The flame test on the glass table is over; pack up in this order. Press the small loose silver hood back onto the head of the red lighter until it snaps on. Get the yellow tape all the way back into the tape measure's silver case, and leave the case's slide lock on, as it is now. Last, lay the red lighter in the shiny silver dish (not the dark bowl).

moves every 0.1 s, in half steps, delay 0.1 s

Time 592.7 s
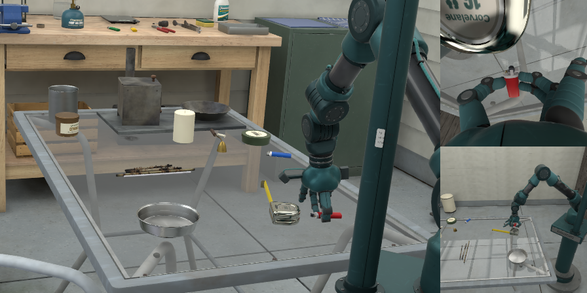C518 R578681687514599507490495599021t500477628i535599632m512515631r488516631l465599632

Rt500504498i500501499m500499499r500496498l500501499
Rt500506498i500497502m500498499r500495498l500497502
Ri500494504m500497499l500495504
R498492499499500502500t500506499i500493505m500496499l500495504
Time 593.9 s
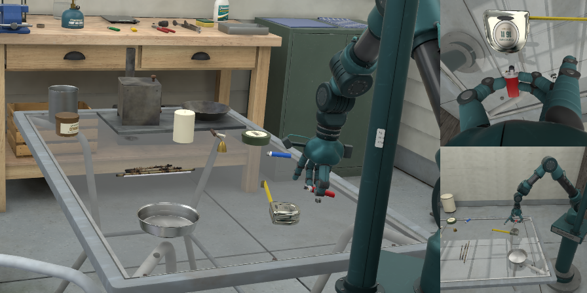C518 R569662680489599503490496599019t500478628i535589640m512514631r488515631l465585643

R418482440494500542500
R416484439494500542500
R416482439494498542500
R416484439494498542500
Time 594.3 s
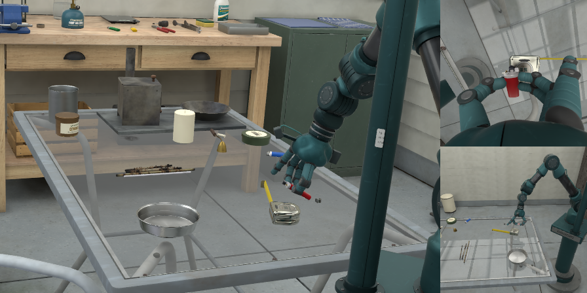C518 R553658669463593500491497600019t500478628i535589640m512514631r488515631l465585643

R418484440494498542500
R416484439494500542500
R418484440494500542500
R416486439494500542500
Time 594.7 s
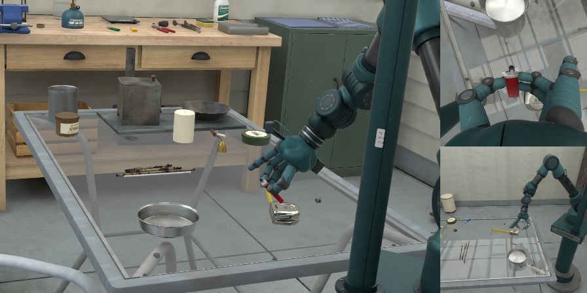C518 R537654657440580496491498600019t500478628i535589640m512514631r488515631l465585643

R417488437494498542500
R424496442493498544500
R437512454494498542500
R456528468494500542500
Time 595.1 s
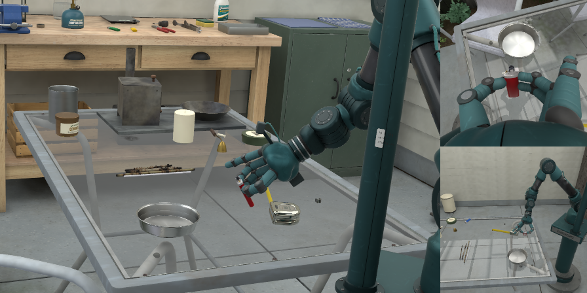C518 R521652645421560493490499600019t500478628i535589640m512514631r488515631l465585643

R471538479494500542500
R482546487494500542500
R487552491494498542500
R490554493495498541500
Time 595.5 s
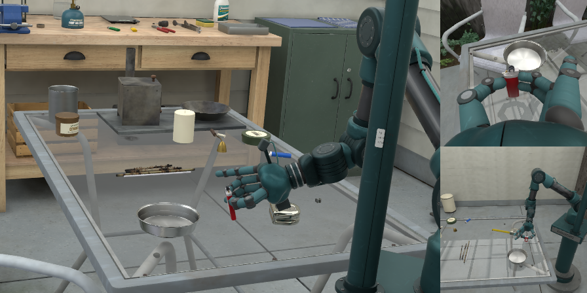C518 R515658641408537490490500599019t500478628i535589640m512514631r488515631l465585643

R490550493496500536500
R494536495497500528500
R498520496
hold
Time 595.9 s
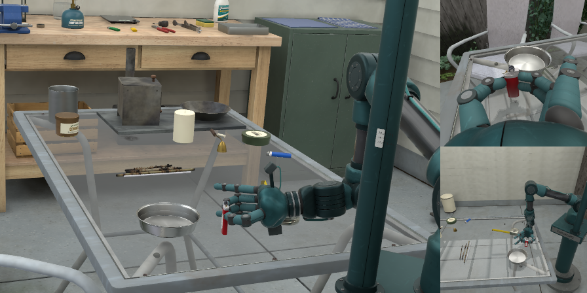C518 R514666640402516489489501599019t500478628i535589640m512514631r488515631l465585643

hold
hold
R498506499497502500500
R497512500494502501500
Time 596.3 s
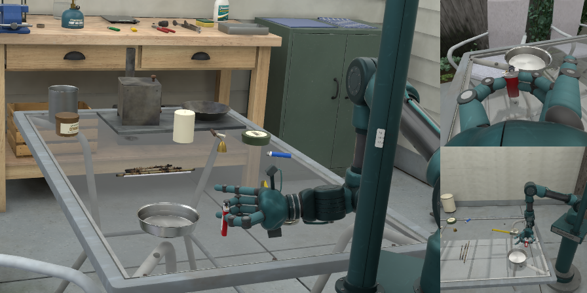C518 R514666640402516489489501599019t500478628i535589640m512514631r488515631l465585643

R497514500494502501500
R499512502496502499500
R500510500496502499500
R502510501t500504499m500496498r500496499l500503498
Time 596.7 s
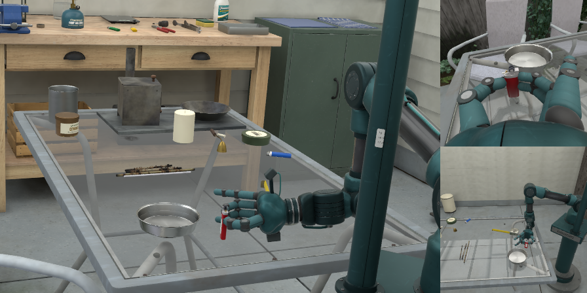C518 R513669640402515490490504599019t500478628i535589640m512514631r488515631l465585643

Rt500501500m500499500r500499500l500501499
Rt500499500m500501500r500501500l500501500
hold
Rt500499499r500501499l500502499
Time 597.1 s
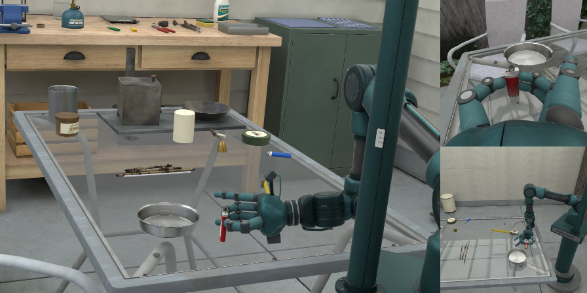C518 R513670640402515490491505599021t500477629i535589640m512515631r488516631l465584643

Rt500499500m500501500
Rt500497500i500502499m500504500r500504500l500503498
Rt500493500i500506496m500509500r500508500l500507495
Rt500490501i500509493m500511499r500511500l500510493
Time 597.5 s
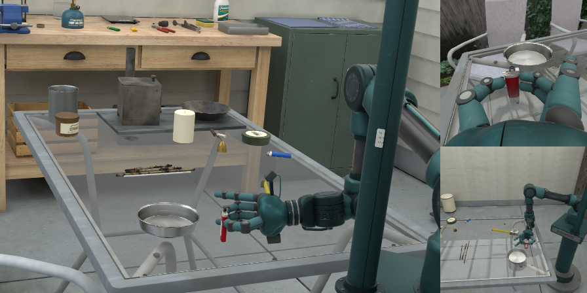C518 R513670640402515490491505599024t500476628i535589640m512518631r488518631l465586642

Rt500492500i500507495m500510500r500510500l500508494
Rt500495500l500512491
Rt500498500i500504497
Ri500504496
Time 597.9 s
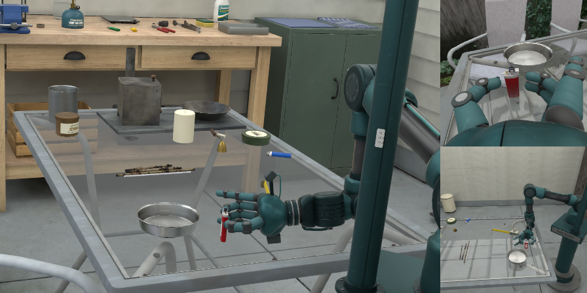C518 R513670640402515490491505599042t500468628i535596635m512528631r488529631l465594637

Ri500504496
Ri500504497l500504496
Ri500508493
Rl500503497
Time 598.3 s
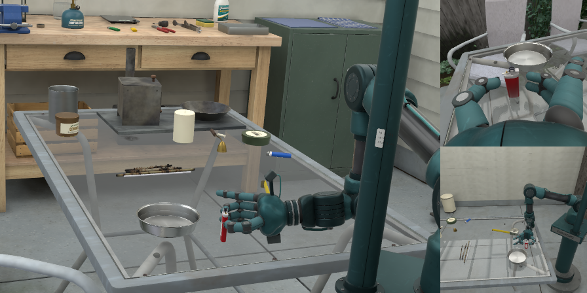C518 R513670640402515490491505599043t500468628i535597634m512529631r488529631l465600632

Ri500504496l500503498
R510494500503498500500i500501499
R530486502507494498500l500504497
R541474505514486495500i500503497l500502498
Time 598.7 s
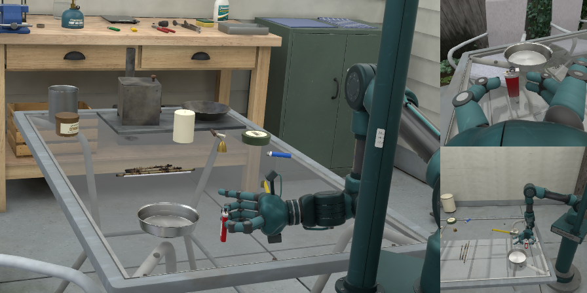C518 R515669640402515489490504599043t500468628i535601631m512529631r488529631l465601631

R537468507521476491500i500503497
R522464504527470490500t500505500i500502498m500496500r500496500
R509464504528468488500t500506500m500495500r500495500
R502464501528468488500t500506500m500495500r500495500
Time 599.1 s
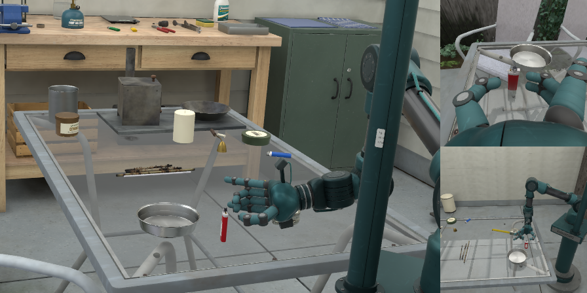C518 R521663641405523477475491596041t500469629i535600631m512527631r488528631l465600631

R499462502528470488500r500496500
R500464503528470488500t500499500m500499500r500499500
R501466506528470488500t500500499i500501499m500498499r500498499l500501499
R502468507529468487500t500499500i500502498m500499500r500499500l500503498
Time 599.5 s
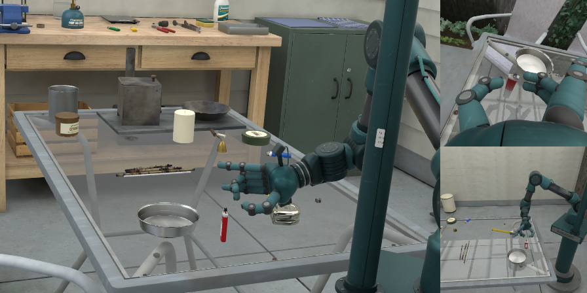C518 R521656641414535464455476586033t500472629i535600631m512524631r488524631l465600631

R504472508529470487500
R509474514528470488500t500502499i500502498m500498500r500498500l500502498
R518474526528470488500t500502499i500503497m500501500r500500501l500502498
R531478542528468488500t500503500i500504496m500501500r500501500l500501499
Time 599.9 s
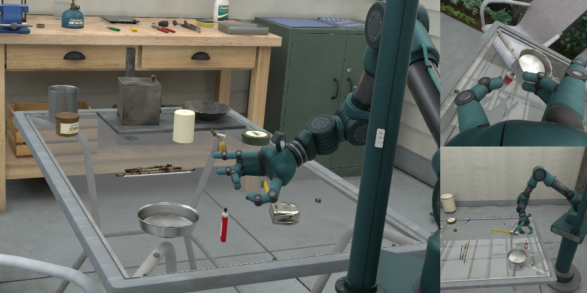C518 R523651643425549456437465569032t500473629i535599633m512522631r488522630l465602630

R544488559529468487500t500502500i500503498m500501500r500501500
R554498569527470487500
R557502574528470488500i500504496
R559502575528470488500i500502498
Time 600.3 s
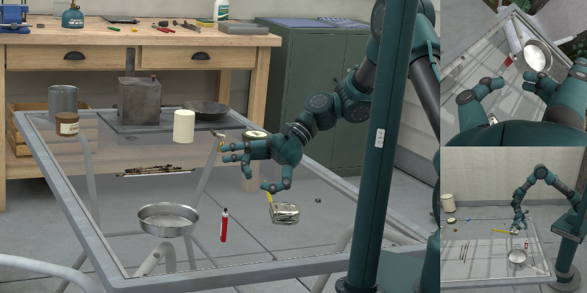C518 R532649654439564453421460547031t500474628i535600631m512523631r488523631l465603629

R559504575529468487500
R557502574529470487500
R557504574528470488500
R557502574528470488500
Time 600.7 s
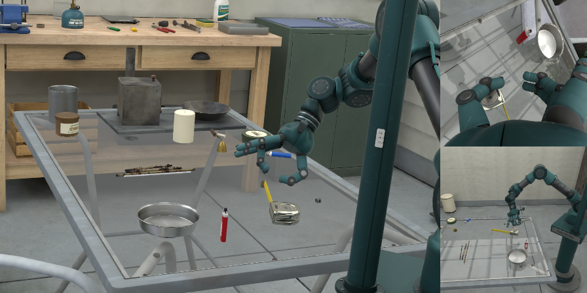C518 R543650669454577455411459521031t500475628i535602629m512523631r488523631l465603629

R559504572529470487500
R557502571529470487500
R557504571529470487500
R559504572529468487500
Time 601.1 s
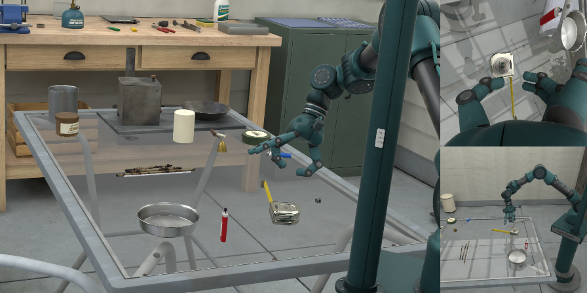C518 R555651683468587463407464496031t500475628i535602629m512523631r488523631l465603629

R559504572529468487500
R557506571529468487500
R554514569529470487500
R550532564529470487500
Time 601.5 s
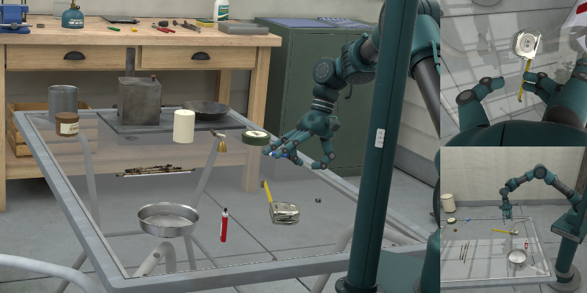C518 R567652698482595475408475470031t500475628i535602629m512523631r488523631l465603629

R548558560529472487500
R542574551525474489500
R533574539521478491500
R523562529518482493500
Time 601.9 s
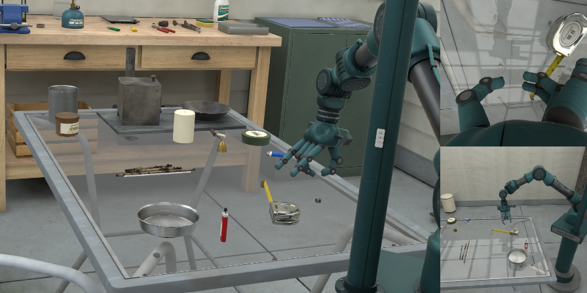C518 R576662709492599489414487451031t500475628i535602629m512523631r488523631l465603629

R515550521515488493500
R511534513511492495500
hold
R502506501
